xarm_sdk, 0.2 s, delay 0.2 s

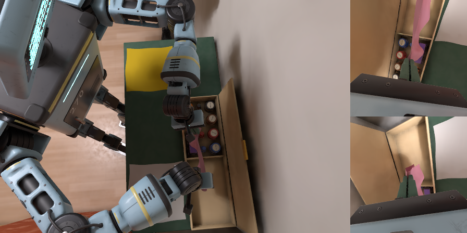R 618 -162 209, 38 3 -93, -85 -39 -36, 2. L 532 17 207, 42 -6 -91, -85 -38 -36, 2. Base. Camera 513 -173 1039, -9 25 -96, 94 34 0
right.set_servo_cartesian([618.2, -162.2, 209.1, -159.0, -7.1, -68.1])
right.set_gripper_position(15)
left.set_servo_cartesian([531.7, 16.8, 207.1, -158.2, -12.3, -70.7])
left.set_gripper_position(15)
base.move(0.0, 0.0, 0.0)

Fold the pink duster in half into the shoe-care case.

right.set_servo_cartesian([684.0, -206.0, 207.6, -154.9, -7.5, -68.6])
right.set_gripper_position(0)
left.set_servo_cartesian([597.5, -26.8, 204.8, -153.9, -14.0, -72.6])
left.set_gripper_position(0)
